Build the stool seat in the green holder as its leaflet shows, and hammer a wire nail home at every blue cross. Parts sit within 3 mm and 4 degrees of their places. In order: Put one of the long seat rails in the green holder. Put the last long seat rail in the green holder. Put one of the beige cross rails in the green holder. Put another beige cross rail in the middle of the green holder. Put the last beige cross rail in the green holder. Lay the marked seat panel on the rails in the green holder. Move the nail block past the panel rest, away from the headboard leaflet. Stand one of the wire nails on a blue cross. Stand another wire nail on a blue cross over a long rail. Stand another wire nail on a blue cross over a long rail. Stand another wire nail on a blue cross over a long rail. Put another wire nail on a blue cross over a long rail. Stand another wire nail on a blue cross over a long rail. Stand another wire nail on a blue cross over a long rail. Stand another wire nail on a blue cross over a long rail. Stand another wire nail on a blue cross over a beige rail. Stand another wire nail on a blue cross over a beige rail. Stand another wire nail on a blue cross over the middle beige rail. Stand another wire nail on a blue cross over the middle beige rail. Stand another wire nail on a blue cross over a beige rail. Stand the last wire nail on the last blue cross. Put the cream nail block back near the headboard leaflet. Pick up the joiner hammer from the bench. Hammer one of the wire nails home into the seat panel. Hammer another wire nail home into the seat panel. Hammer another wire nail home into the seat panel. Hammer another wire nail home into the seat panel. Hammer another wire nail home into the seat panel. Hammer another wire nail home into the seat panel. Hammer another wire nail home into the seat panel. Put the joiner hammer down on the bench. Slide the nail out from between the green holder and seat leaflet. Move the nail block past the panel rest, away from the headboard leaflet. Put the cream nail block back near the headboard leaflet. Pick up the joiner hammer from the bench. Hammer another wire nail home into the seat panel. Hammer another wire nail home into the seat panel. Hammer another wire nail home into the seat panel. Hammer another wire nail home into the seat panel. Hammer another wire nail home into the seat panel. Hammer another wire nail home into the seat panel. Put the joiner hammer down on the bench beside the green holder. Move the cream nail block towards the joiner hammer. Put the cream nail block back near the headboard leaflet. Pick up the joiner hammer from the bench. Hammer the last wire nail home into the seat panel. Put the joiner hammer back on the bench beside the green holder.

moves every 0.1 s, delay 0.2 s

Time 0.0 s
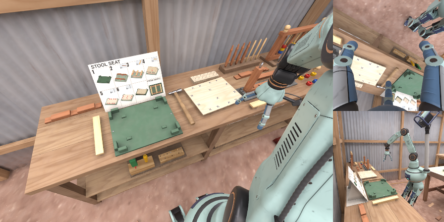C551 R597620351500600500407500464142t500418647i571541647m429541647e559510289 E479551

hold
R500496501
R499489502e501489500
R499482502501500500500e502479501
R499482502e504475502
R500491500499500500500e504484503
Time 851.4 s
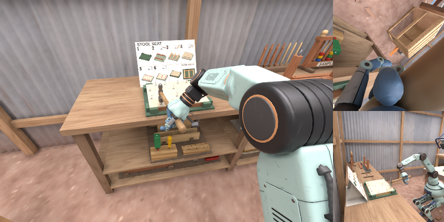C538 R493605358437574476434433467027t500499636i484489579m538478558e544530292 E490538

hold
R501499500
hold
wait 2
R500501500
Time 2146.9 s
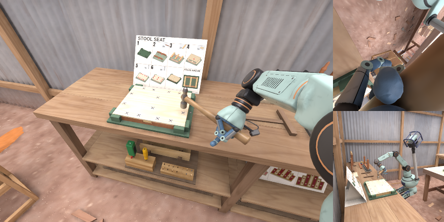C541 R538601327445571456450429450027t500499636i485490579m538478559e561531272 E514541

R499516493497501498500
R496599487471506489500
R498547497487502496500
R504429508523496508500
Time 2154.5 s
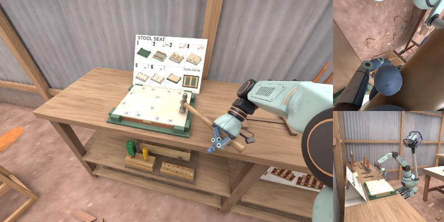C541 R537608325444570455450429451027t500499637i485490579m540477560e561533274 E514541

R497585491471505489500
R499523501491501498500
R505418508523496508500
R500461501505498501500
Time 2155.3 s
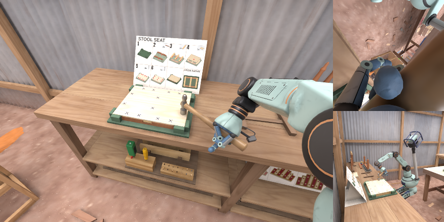C541 R537611325445568452449427455028t500499637i485490578m540476564e561533274 E514541

R499524495488501495500
R497589492470505489500
R499526502491502498500i530523441
R504456506510499503500
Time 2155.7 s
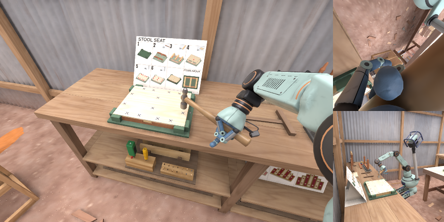C541 R537608325445569452449427454027t500499636i485490578m540477561e561530272 E514541

R501461507503498501500
R501488503
R500504500497500499500
R500504499498501500500
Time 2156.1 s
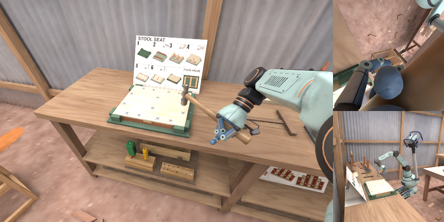C541 R538600327443571458452430447027t500499636i485490579m540477560e561529271 E514541

hold
Rt500501499
hold
Rt500501499
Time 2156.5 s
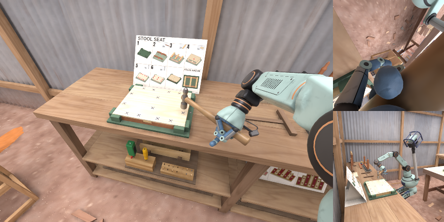C541 R538602327444569455451428451027t500500636i485490579m540477560e561531273 E514541

Rt500501498
Rt500501498
Rt500499501
Rm441531459
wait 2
R497495495502497500500
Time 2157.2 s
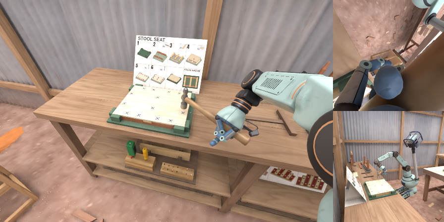C541 R538602327444569455451428451027t500500635i485490579m540477560e561531273 E514541

R493491489500493499500
R490488484499490499500
R489487483499489499500
R491494486499491499500
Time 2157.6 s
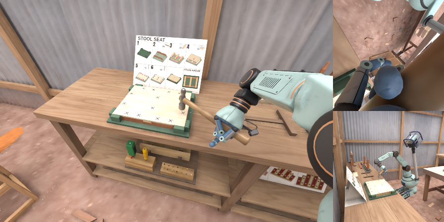C541 R537600325446569453452428450027t500500636i485490579m540477560e560531272 E514541

R494502491500494500500
R497503496501497501500
R499500499503499502500
Rt500500501
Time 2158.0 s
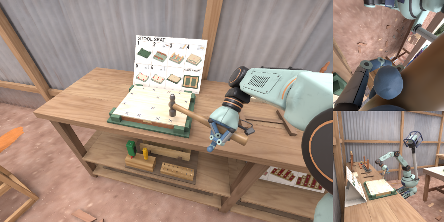C541 R533598318456568442457427447027t500500636i485490579m540477560e557529272 E514541

R501499500t500501500
hold
R500499500504500502500t500500499
hold
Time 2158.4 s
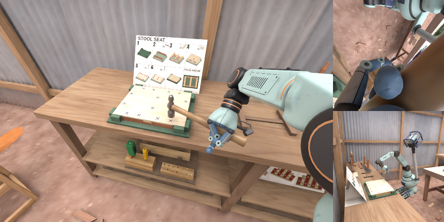C541 R533598318456568441458427446027t500500636i485490579m540477560e557529271 E514541

Rt500499500
R501498501t500501498
Rt500500501
R500494501505500503500
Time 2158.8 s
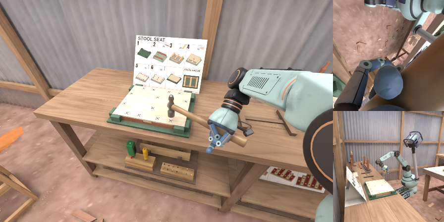C541 R533598318456569442458427446027t500500636i485490579m540477560e557529271 E514541

R499470503515497510500
R499459503522496514500
R500526495501500501500
R500601488476505485500
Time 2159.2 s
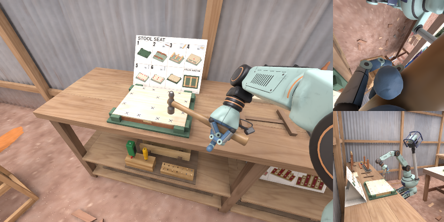C541 R532593318453570447463429439027t500500637i485490579m540477560e557526267 E514541

R499545498489502493500
R501427509522497512500i530523442
R499443502511497506500
R500550492483502489500
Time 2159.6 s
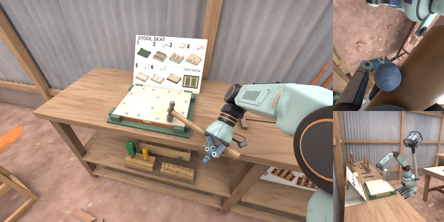C541 R532608316453569445461428442027t500500637i485489578m540477560e557529270 E514541

R499576494477504487500
R500474505507498505500
R502422505519496510500m441531458
R499502497496500496500
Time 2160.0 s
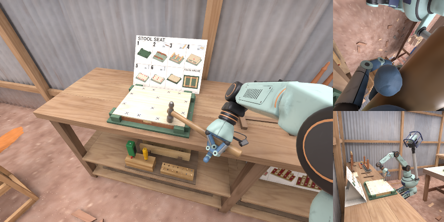C541 R532610316453568444461427444027t500500637i485490578m540477561e557530272 E514541

R499587491473505483500t500499501
R499523501492501496500
R503419508522496513500
R500460501506498503500
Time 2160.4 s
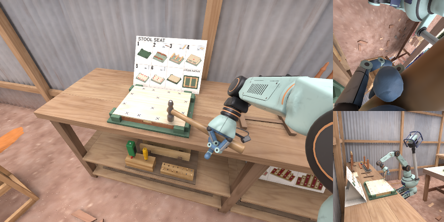C541 R532605317454570445461429442027t500500636i485489579m539477559e557531274 E514541

R500572490477504485500
R499562496481503489500t500501499
R500448507514497509500
R500430504515496508500
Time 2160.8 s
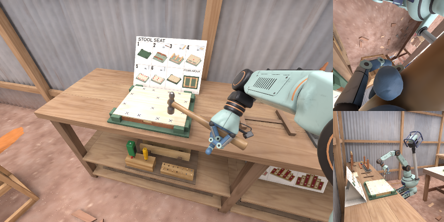C541 R532607317454569444459428444028t500499637i484489579m539477560e557530273 E514541

R499528495490501493500m441530460
R499591492473505484500
R500524502492502496500t500499501
R503455506510499506500t500499500
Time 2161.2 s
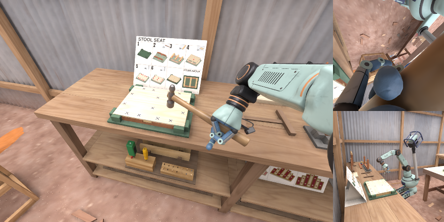C541 R532601318453571448463430439027t500500636i484489579m539477560e557527270 E514541

R500462506504498503500
R500490503499500500500
R500504500497501499500
R500504499499500499500
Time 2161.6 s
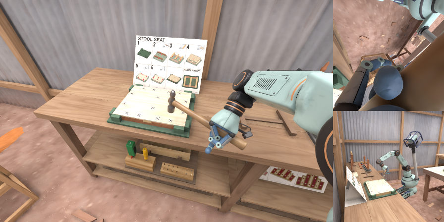C541 R532600319450571450465430437027t500500637i484489579m539477560e557527269 E514541

R500501500500500500500
R500499500501500500500
hold
hold
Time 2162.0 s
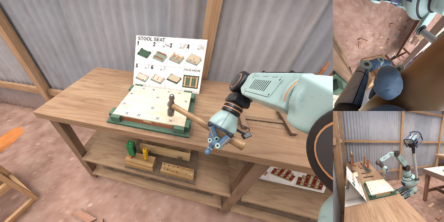C541 R532601318452569446462428442028t500499636i484489579m539477560e557529271 E514541

hold
Ri530524442
R500499501503500502500
Rt500501500
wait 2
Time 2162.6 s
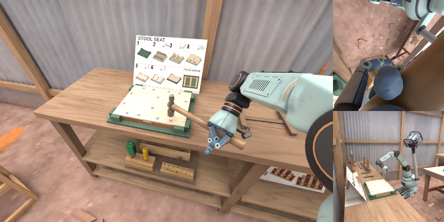C541 R532601318453569445462428442028t500499636i484489579m539477560e557529271 E514541

R501488500503501500500
R502479499503502498500
R505483498505505493500
R507493497507508487500
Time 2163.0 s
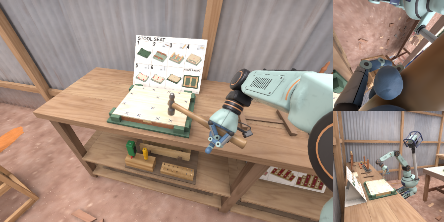C541 R532598318453570446461429442027t500500636i484489579m539477560e557528270 E514541

R508497496508510483500t500499500
R509499496508511481500
R510500496508511481500
R509500497509511481500
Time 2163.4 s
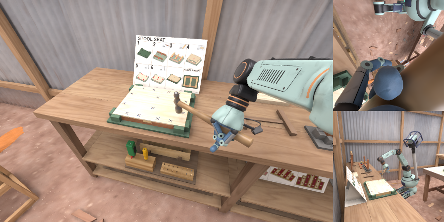C541 R536596317464583457439444444027t500500636i484489579m539477560e556522262 E514541

R509500497509511480500
R509501496509511480500
R508503496509511480500
R508505497509511480500
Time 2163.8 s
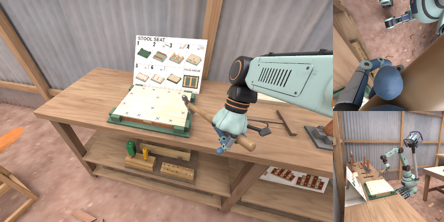C541 R541597316485594469416471453028t500499636i484489579m539477560e554516253 E514541

R506509497508510480500
R505512497508510480500
R505515498509511480500
R505517498509511480500
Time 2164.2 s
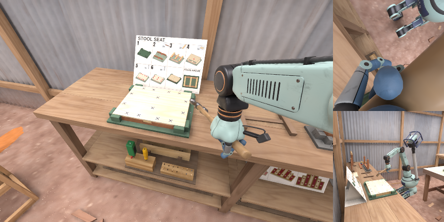C541 R545601315511597478406503467028t500499636i484489579m539477560e552513247 E514541

R504518498508511481500t500501499
R504519498508511480500
R504520498509511479500t500501499
R504518498509510480500t500501498
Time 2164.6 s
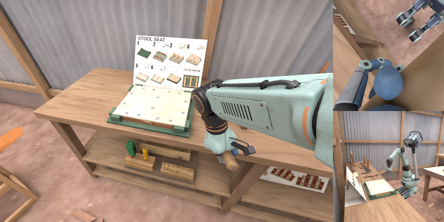C541 R547609314536591482407534486027t500500636i484489579m539477560e549514249 E514541

R504517498508510481500t500501498
R503517499507509484500t500499501
R502518499505506489500
R501519499504503494500m441529459
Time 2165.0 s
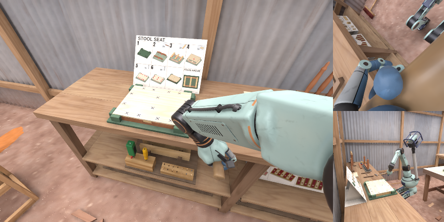C541 R550618313559579482420560504028t500501634i484489579m539477560e544519258 E514541

R500519499
R499517500503500499500
R500509500
hold
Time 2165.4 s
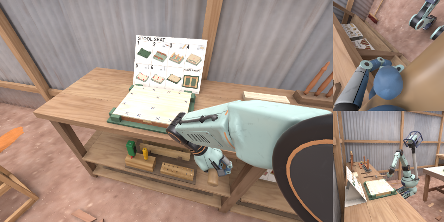C541 R551625313564574481426566508027t500500636i484489579m539477560e541524264 E514541

hold
hold
hold
R500500500503500499500
R500502500
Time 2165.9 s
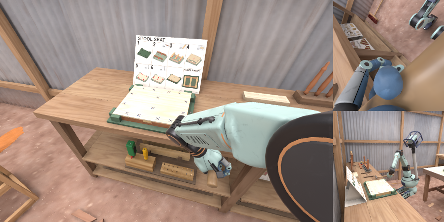C541 R551628313564574481426567508027t500500636i484489579m539477560e540525266 E514541

R499504500t500500501
R499504500t500501500
R500504500
R500504500t500500499
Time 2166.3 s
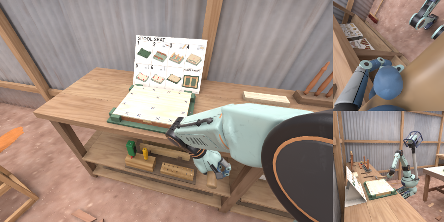C541 R551629313565574481426567509027t500500636i484489579m539477560e540525266 E514541

R500504500t500500499
R499504501
R499504501t500501498
R500505500t500499501
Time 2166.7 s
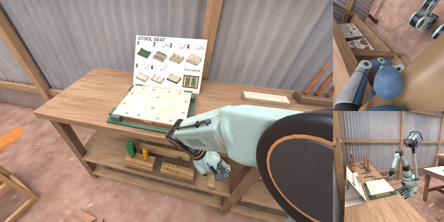C541 R551632313565574481427567509027t500500635i484489579m539477560e539526268 E514541

R500505500
R500497500
Rt500502498
Rt500501500
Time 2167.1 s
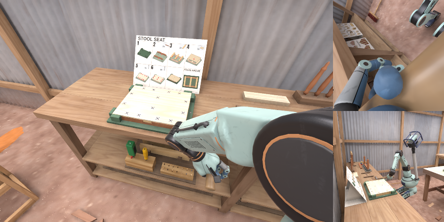C541 R551633313566574483427568510027t500499636i484489579m539477560e539527268 E514541

hold
Rt500499501
hold
R500500500
R500502500
R500503500
hold
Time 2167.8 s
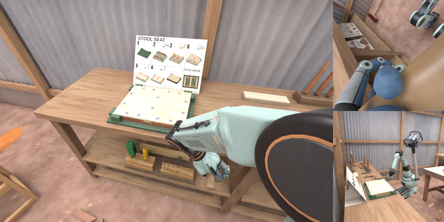C541 R551632313565574482427567510027t500500636i484489579m539477560e539527268 E514541

hold
Rt500500501
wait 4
R500501500497500501500t500496503i509508448m469518466
Rt500478511i490496470m487508488
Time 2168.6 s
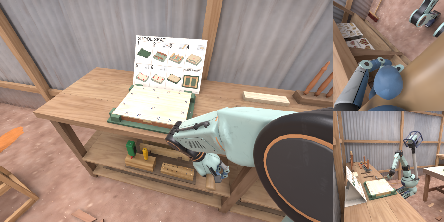C541 R551633313565574483427567510027t500500637i484489579m539477560e539527268 E514541

Rt500456515i489493518m489506536
Rt500439510i522511561m460522579
Rt500443500i579545565m408552588
Rt500467497i589551543m400557564
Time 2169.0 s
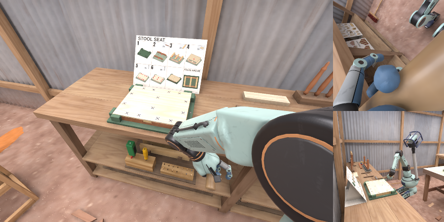C541 R551633313566573482427568509054t500469651i474486594m538477570e539527269 E514541

Rt500479495m420548523
Ri533519496m462525497
Ri517510495m481514494
R496496501t500498499
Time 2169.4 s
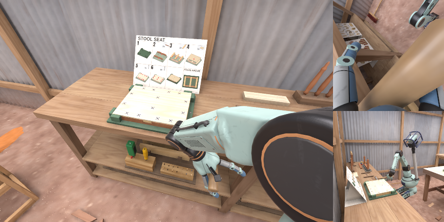C541 R551633313565574481426567509125t500422648i559534651m442530652e539527269 E514541

R489488503
R482481505
R476475507
R474472508
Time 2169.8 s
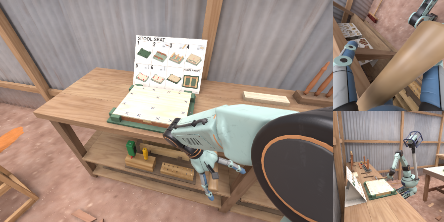C541 R548630314565574481426567509142t500418647i570541647m429540647e538527268 E514541

R474472508
R479471508501500504500
R488470506503501509500
R496469505505502514500
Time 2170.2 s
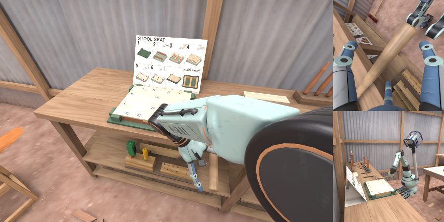C541 R536618317564574481426566509142t500418647i571541647m429541647e535526266 E514541

R500470505506502516500
R503472507506502517500t500512500i490494500m510494500
R506476510506502517500
R510482518506502517500t500511499i491495499m509495499
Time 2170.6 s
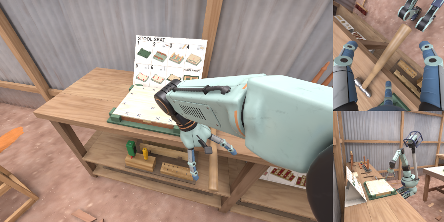C541 R534605320547587486414548515142t500418647i570541647m429541647e541519258 E514541

R515490529506502517500t500507499i492495499m508496499
R519496537506501517500t500506500i491495500m509495500
R521498539506501517500t500505500i490494500m510494500
R519501537505502515500t500506500i490494500m510494500
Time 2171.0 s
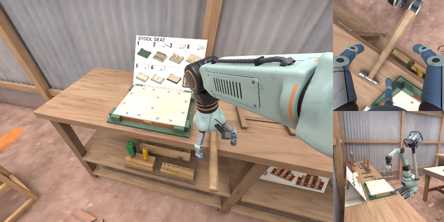C541 R538598330522597493405523521117t500433646i557533647m442533647e548516253 E514541

R516505533504501512500t500507500i491494500m510494500
R511509526503500507500t500508500i490494500m510494500
R507512519502500503500t500508500i490494500m510494500
R503511512t500508500i490494500m510494500
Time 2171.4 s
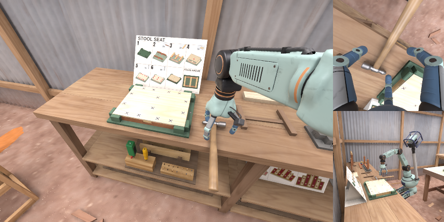C541 R545600346501600499403502523094t500441647i546526647m454526647e551520260 E514541

Rt500508500i496498500m504498500
Rt500508500i495498500m505498500
Rt500512500
Rt500503500i493496499m507496499
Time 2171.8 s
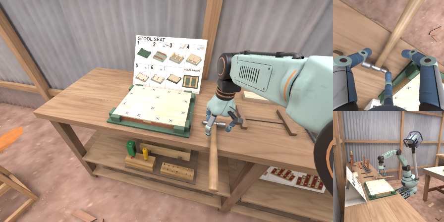C541 R546603350500600500403500523074t500449647i537521647m463521647e552524265 E514541

Rt500514497i480488493m520488493
Rt500504499i496497499m504497499
Rt500502500i505503501m495503501
hold
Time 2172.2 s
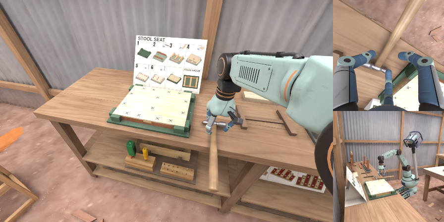C541 R546603350500600500403500523047t500462645i524514644m476514644e552523265 E514541

Rt500498501
R501505502
R501513504
R501518505
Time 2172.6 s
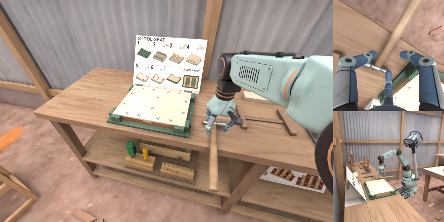C541 R546603350500600500403500523061t500461646i533519646m467519646e552523265 E514541

R501519504
R501518503
R501516501
R500514500
